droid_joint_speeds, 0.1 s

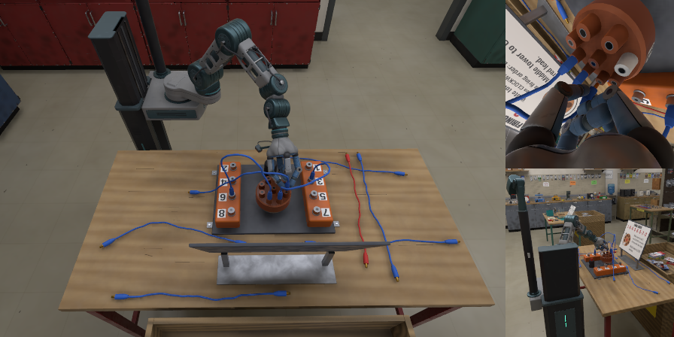R joints 28 12 32 101 30 4 -68, 515 -560 173, 12 -76 -64, 98 21 -6, 10, tips 0 -13 159, -15 0 130, 0 15 158, 23 0 97. Torso joints 571. Base. Camera 390 -1143 990, 1 62 -78, 100 -1 0

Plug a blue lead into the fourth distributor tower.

[-0.01, 0.00, 0.07, 0.03, 0.00, -0.08, 0.05, 1.00, 0.000, 0.000, 0.000, 0.000, 0.000, 0.000, 0.000, 0.000, 0.000, 0.000, 0.000, 0.000, 0.000, 0.000, 0.000, 0.00]
